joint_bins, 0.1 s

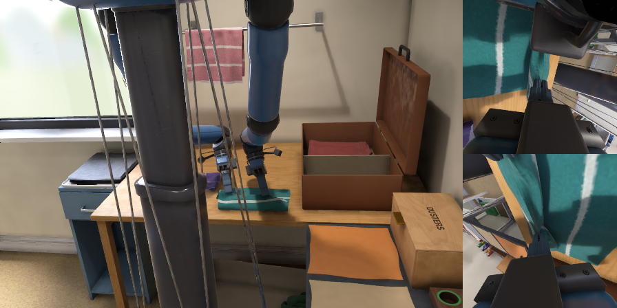R joints -29 18 49 -6 -103 -78, 354 -92 807, -46 -37 -81, 82 18 -55, 2. L joints -16 7 67 27 -101 -59, 323 41 818, -53 -31 -79, -79 -17 59, 4. Torso joints 811. Base. Camera -895 -507 1516, 85 37 -38, 37 -93 -8

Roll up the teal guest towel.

128 125 132 128 127 128 14 127 127 129 130 127 129 14 128 128 128 128
